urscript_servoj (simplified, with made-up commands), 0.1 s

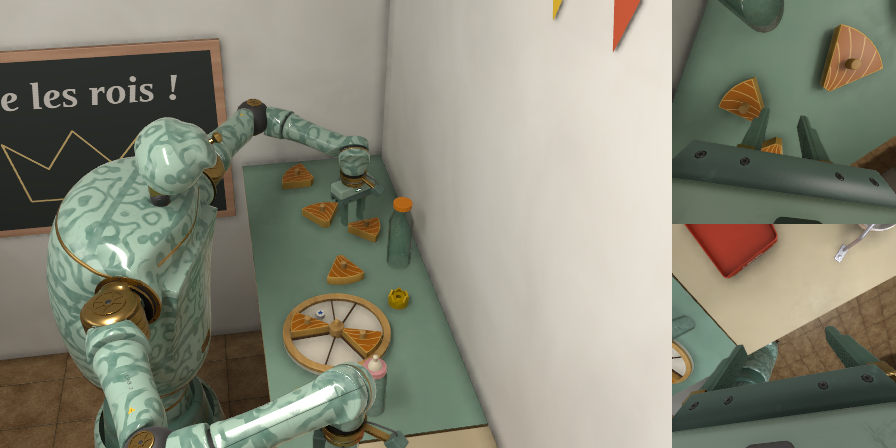R joints 106 63 -78 89 -138 134 157, 522 -409 251, 0 0 -100, 0 -100 0, 110. L joints 67 84 -62 106 -128 102 123, 428 473 98, 0 1 -100, -74 -68 -1, 40. Torso joints 242. Base. Camera 602 -1085 1293, -11 78 -61, 99 14 1
right: servoj([1.8584, 1.1004, -1.3658, 1.5538, -2.4049, 2.3377, 2.7375])
right: rq_move(0)
left: servoj([1.1613, 1.4620, -1.0767, 1.8496, -2.2289, 1.7782, 2.1381])
left: rq_move(163)
set_torso([0.242])
set_base([0.000, 0.000, 0.0000])

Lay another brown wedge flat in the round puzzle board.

left: servoj([1.1737, 1.4133, -1.0625, 1.6463, -2.2502, 1.8036, 2.1387])
set_base([0.000, 0.000, 0.0003])
